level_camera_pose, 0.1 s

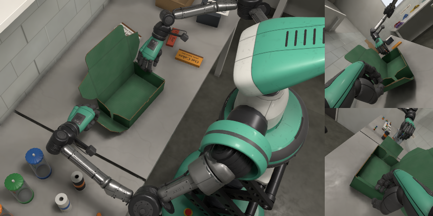R 35 1229 942, 0 100 -1, -59 -1 -81, 22, tips 15 27 124, 21 64 124, 4 65 124, -13 67 122, -27 69 109. L -176 1163 638, 12 92 38, -40 40 -83, 5, tips 17 -42 120, 21 -59 123, 4 -64 123, -12 -65 122, -28 -68 109. Base. Camera 1321, 5 85 52, 100 -6 0
R509807486500600499441499419022t500500500i500500500m500500500r500500500l500500500 L456791410512592538460540417005t500500500i500500500m500500500r500500500l500500500 B500500500

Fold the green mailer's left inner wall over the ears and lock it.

R509810486502600499441500419025i500503502m500503502 L456791411512592538463540416011t499507502i500497501m500500501
